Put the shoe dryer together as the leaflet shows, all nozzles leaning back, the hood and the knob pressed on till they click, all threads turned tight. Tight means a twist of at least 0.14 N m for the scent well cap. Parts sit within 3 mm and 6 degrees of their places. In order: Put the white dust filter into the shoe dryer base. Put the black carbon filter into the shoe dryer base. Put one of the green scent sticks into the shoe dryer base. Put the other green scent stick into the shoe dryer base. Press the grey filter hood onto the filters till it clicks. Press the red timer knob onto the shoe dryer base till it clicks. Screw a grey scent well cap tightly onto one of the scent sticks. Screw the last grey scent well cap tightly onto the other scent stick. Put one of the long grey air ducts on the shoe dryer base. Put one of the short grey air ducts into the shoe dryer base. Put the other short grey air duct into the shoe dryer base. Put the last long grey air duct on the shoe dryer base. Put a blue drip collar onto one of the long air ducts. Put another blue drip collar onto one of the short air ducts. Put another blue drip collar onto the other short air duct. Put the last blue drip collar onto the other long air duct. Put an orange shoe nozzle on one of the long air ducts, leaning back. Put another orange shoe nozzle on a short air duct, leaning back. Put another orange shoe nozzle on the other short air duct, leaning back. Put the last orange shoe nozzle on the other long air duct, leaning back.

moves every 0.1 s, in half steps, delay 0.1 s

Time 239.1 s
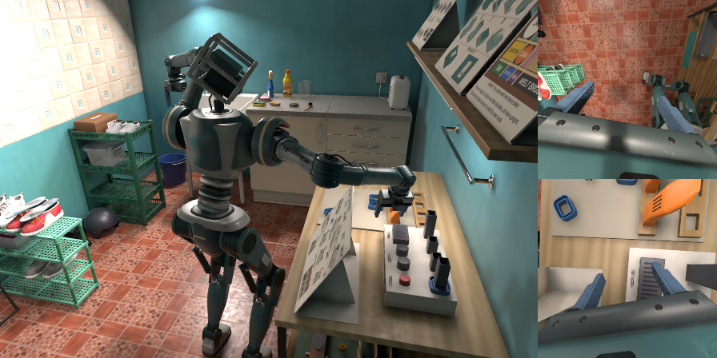C525 R611681555497591541600499509081e545612503 L388616715500600499587499450110e438549660

R465520587500432500500
R457522582502432500500
R448522577500432500500
R440520573500432500500
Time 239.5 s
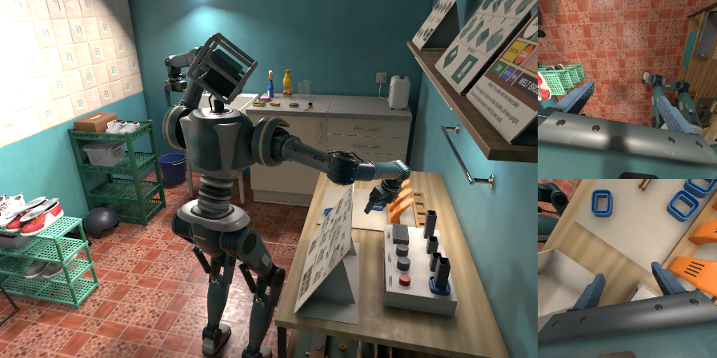C525 R602687576474591532577500564081e561614515 L388616715500600499587499450110e438549660

R436520572500432500500
R436520570500432500500
R436520568500432500500
R436522568500434500500
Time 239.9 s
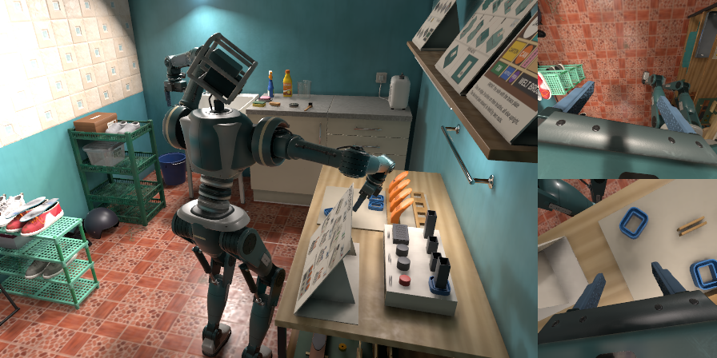C525 R587692593461591513533500594081e572614527 L388616715500600499587499450110e438549660

R436520568502434500500
R441520563502436498500
R450522554500446498500e535506581
R469534537500466500500e524506566
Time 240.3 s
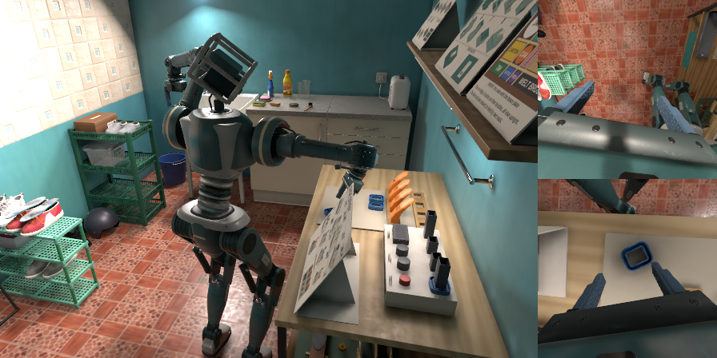C525 R573696607460592494484500599081e581616545 L388616715500600499587499450110e438549660

R487542517500484500500e514504541
R496536502
R500520500
hold
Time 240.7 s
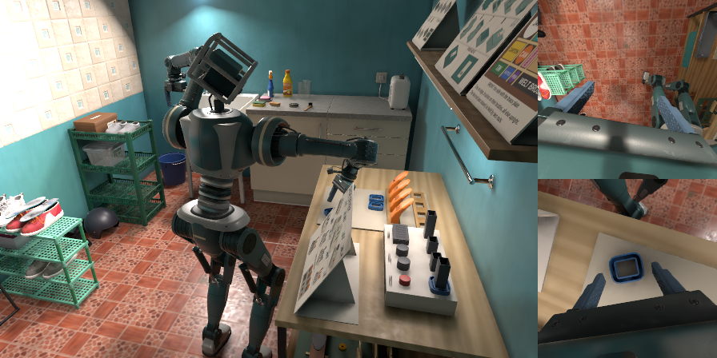C525 R570704611461592488472500596081e583617551 L388616715500600499587499450110e438549660

R500502500
hold
hold
R502508498502500498500
R501516494504500498500
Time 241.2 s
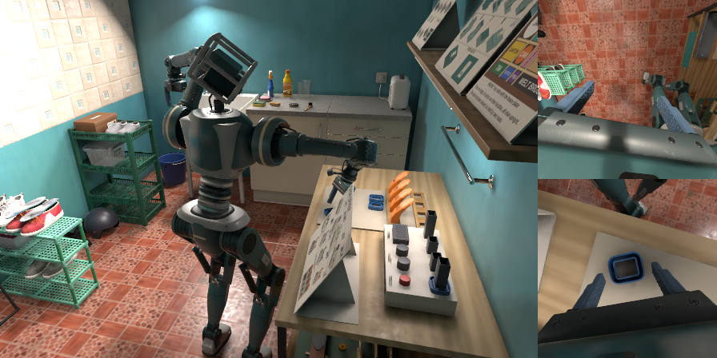C525 R570705611462592489473500596081e583617551 L388616715500600499587499450110e438549660

R501526494
R502530498
R500524500
R500514502
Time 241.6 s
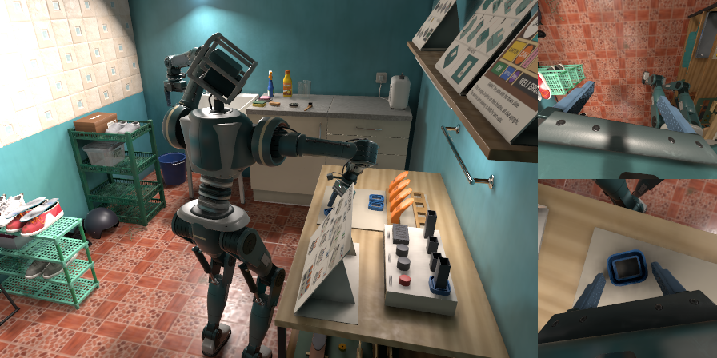C525 R571711610462592490472499596081e583619553 L388616715500600499587499450110e438549660

hold
hold
R500500500500500500460
R500500500500500500460
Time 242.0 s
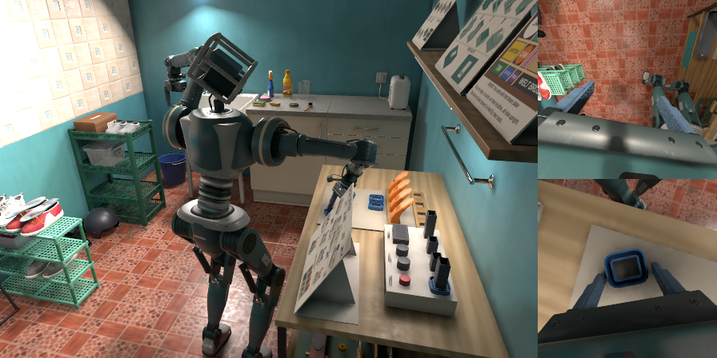C525 R571712610462592490472499596080e583619553 L388616715500600499587499450110e438549660

R500500500500500500460
R500500500500500500460
R500500500500500500490
R500500500500500500490
R500500500500500500490
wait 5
R500484500
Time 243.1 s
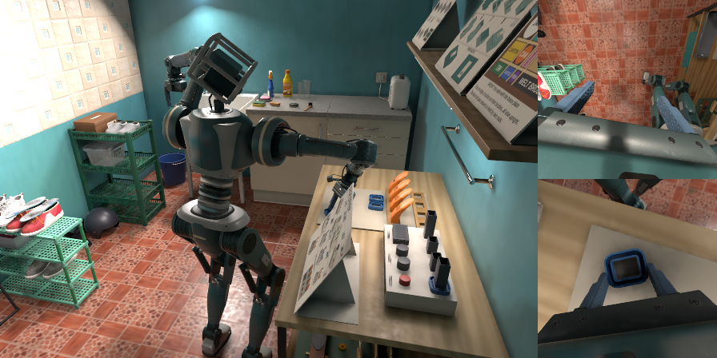C525 R571712610462592490472499596066e583619553 L388616715500600499587499450110e438549660

R500464500
R500434498500502500500
R504412496500506500500
R516416477500526500500
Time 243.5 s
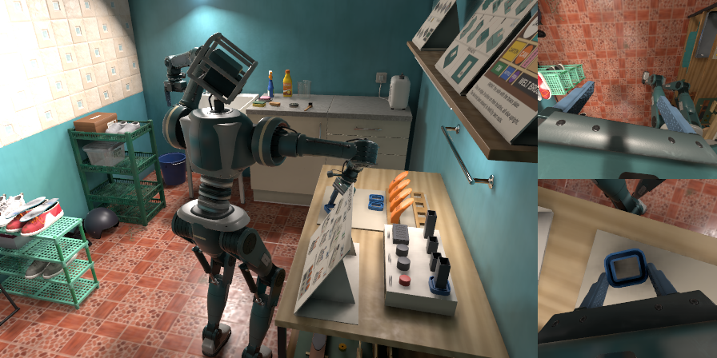C525 R571701610463592491474499597066e581616546 L388616715500600499587499450110e438549660

R530432453498550502500
R541456436498568502500
R546480432500576502500
R552490429500580502500e434502413
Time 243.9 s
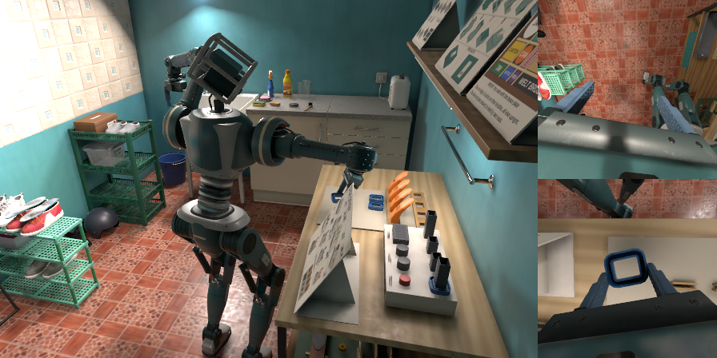C525 R577688601461592504507499600066e574614531 L388616715500600499587499450110e438549660

R554490427500580502500e433510423
R556490425500582502500
R556490425500582500500
R558490425500580500500
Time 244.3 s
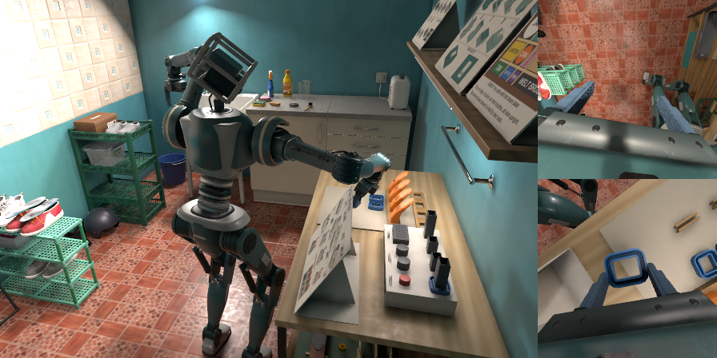C525 R591686582472591529570499571066e556615510 L388616715500600499587499450110e438549660

R558490423500580500500e438500457
R555490421500580500500e441502463
R555490421500580500500e447500470
R553490417500580500500
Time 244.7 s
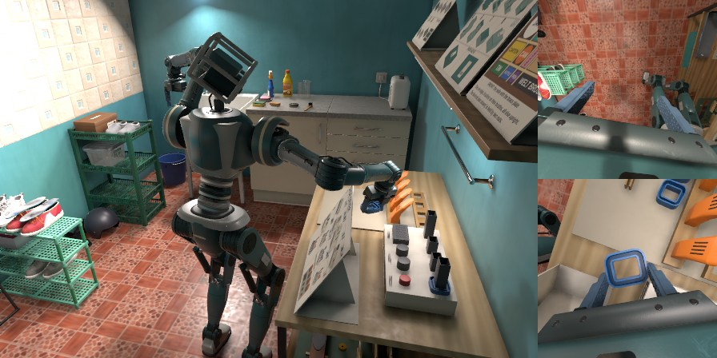C525 R602683567491591540597499524066e546615503 L388616715500600499587499450110e438549660

R551488413500580500500
R549490412500580500500
R546490410500580500500e471484488
R544490408500580500500e477484492
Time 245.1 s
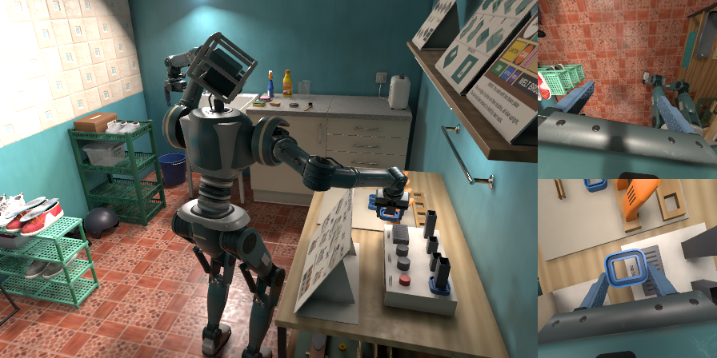C525 R613681547516591538593499463066e536612499 L388616715500600499587499450110e438549660

R544490408500580500500e484476495
R542488406498580500500e492474499
R542488402498582498500
R540490402500582498500
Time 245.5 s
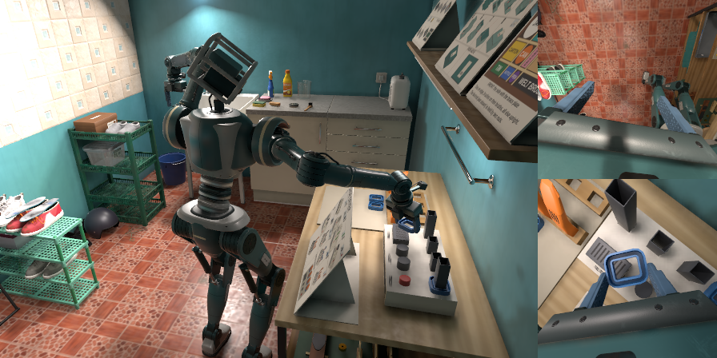C525 R623678526536591522554499416066e533608498 L388616715500600499587499450110e438549660

R538490404500580500500
R535492413498574500500e531478515
R529496421498566498500e533488515
R520516448500544498500e527500512
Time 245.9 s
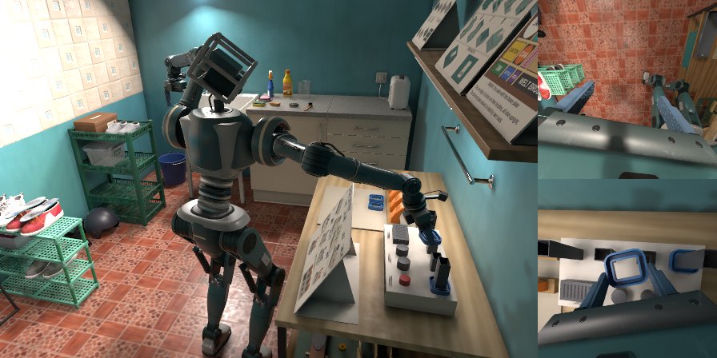C525 R632676506543590498496499400066e537601500 L388616715500600499587499450110e438549660

R508534477500520500500e523510508
R501534494e516512505
R500522500e506508501
R498510500
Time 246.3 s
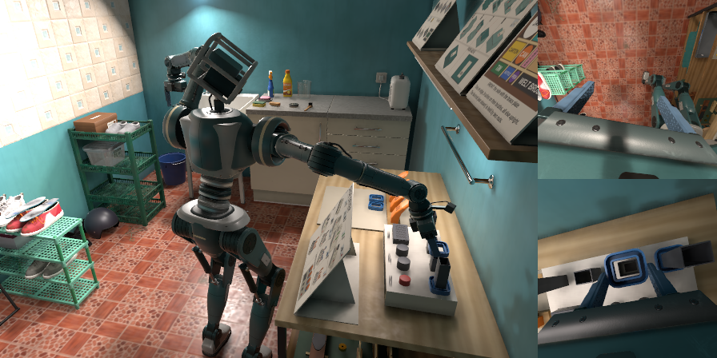C525 R634682498542590489476499403066e542603502 L388616715500600499587499450110e438549660

hold
R500500500
hold
hold
R502504500500502500500
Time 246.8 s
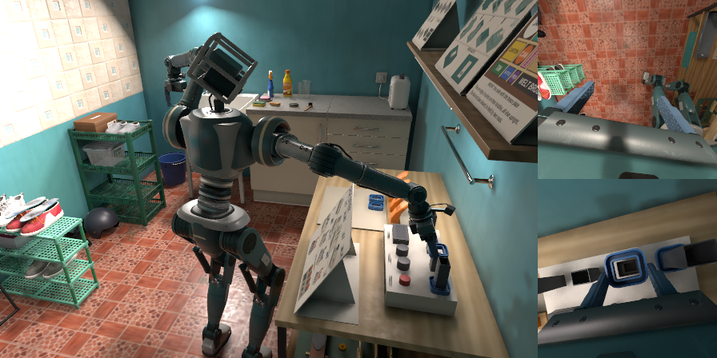C525 R634683498542590489476499403066e542603502 L388616715500600499587499450110e438549660

R502510498
R502512498
R500510500
R500510500
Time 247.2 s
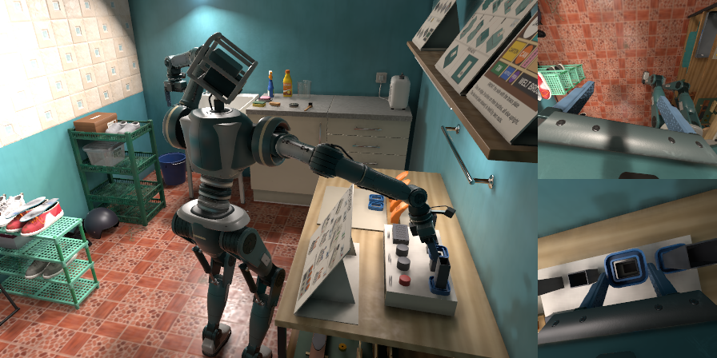C525 R635685498542590488475499403066e543604502 L388616715500600499587499450110e438549660

R500512500
R500512500
R500512500
R500510500
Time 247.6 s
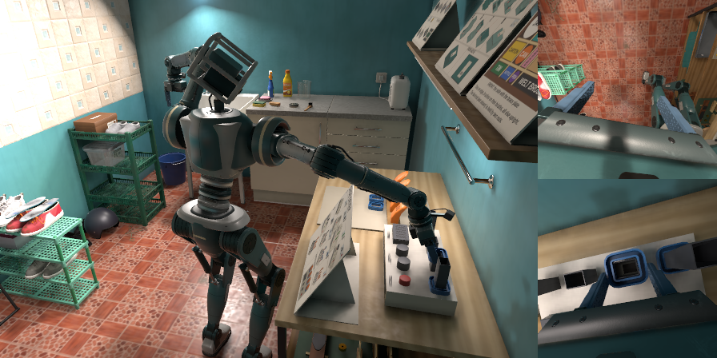C525 R635687498542590488475499403066e544605503 L388616715500600499587499450110e438549660

R500510500
hold
hold
hold
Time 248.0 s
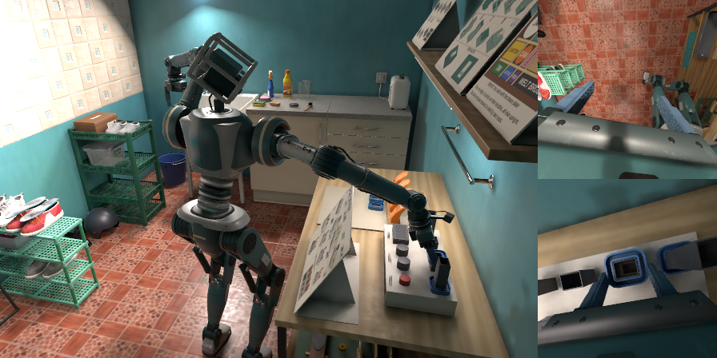C525 R635689498542590488475499403066e544605503 L388616715500600499587499450110e438549660

R500514500
R500528500
R500534500
R500532500
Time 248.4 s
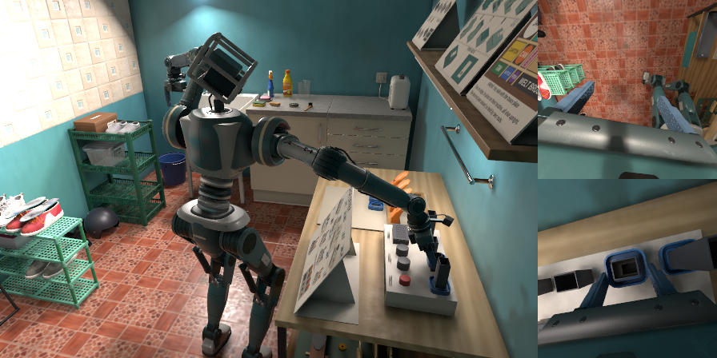C525 R635694498542590488475499403066e546607503 L388616715500600499587499450110e438549660

R500524500
R500516500
R500508500
R500504500
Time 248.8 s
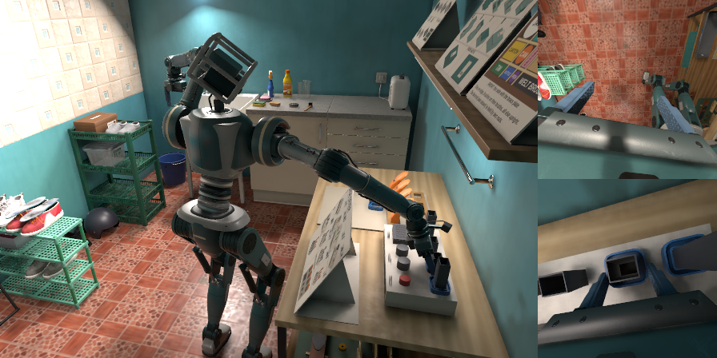C525 R635697498542590488475499403066e547608504 L388616715500600499587499450110e438549660

hold
hold
R500500500
hold
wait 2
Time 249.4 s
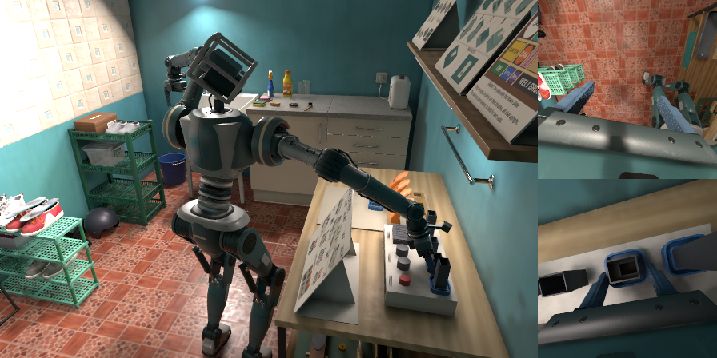C525 R635697498542590488475499403066e547608504 L388616715500600499587499450110e438549660

R500502500500500500510
R500502500500500500509
hold
hold
R500494500
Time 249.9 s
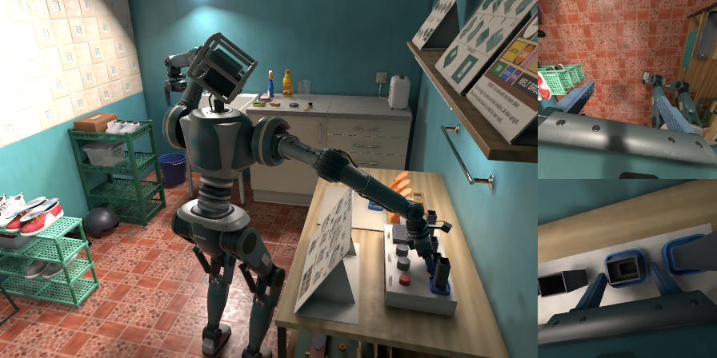C525 R635698498542590488475499403075e547608504 L388616715500600499587499450110e438549660

R500482500
R500464500
R500440500
R501422506
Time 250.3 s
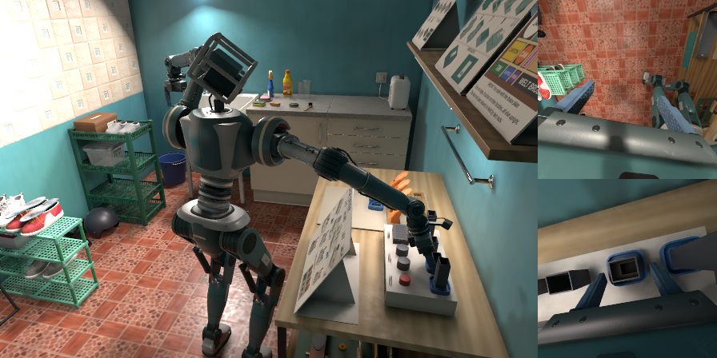C525 R635693498542590488475499403075e546606504 L388616715500600499587499450110e438549660

R500414522502500502500e479468494
R498426546502500504500e488470499
R497458577501500506500e509474509
R498486597503498508497e523482516
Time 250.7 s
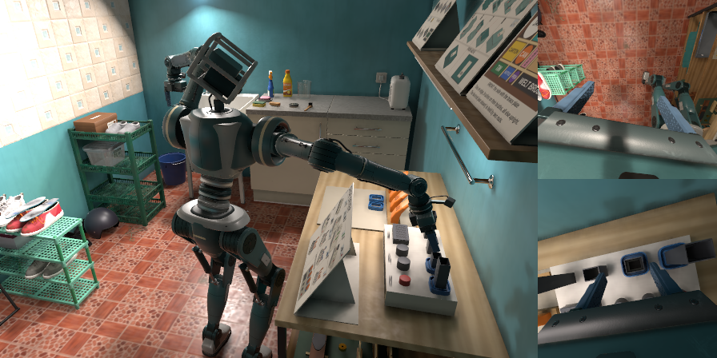C525 R634675506540591489475499403075e543597503 L388616715500600499587499450110e438549660

R497500605503498508500e530494518
R495504607503500510500
R495504605503500510500
R497504605503498508500
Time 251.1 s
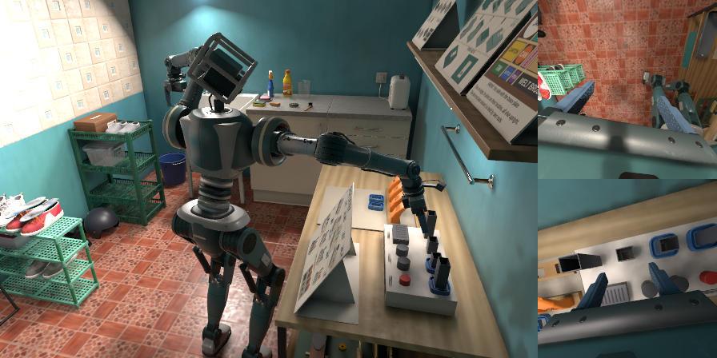C525 R633674529534594491475500403072e550596508 L388616715500600499587499450110e438549660

R497504605503498508500
R495504607503498510500
R495504605503500510500e545526532
R497504603503500508497e545534534
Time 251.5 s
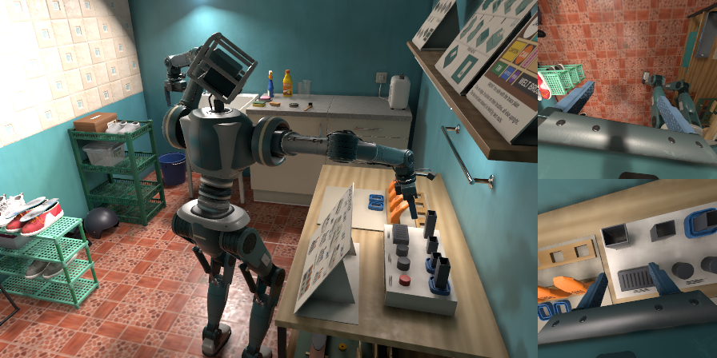C525 R632675550529596493476500403072e558598513 L388616715500600499587499450110e438549660

R497502607505498508500
R497502607505498508500
R495504605503498508500
R497504603503498508500
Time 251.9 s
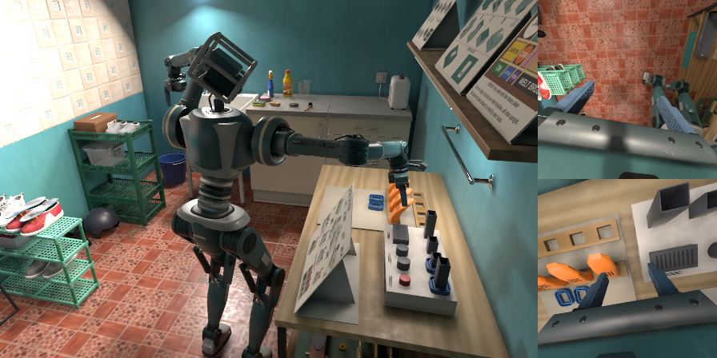C525 R631676576522598496477501403069e570607525 L388616715500600499587499450110e438549660

R497502605503500508500
R497502607503500508500
R495502607503498508500
R495504605503498508497
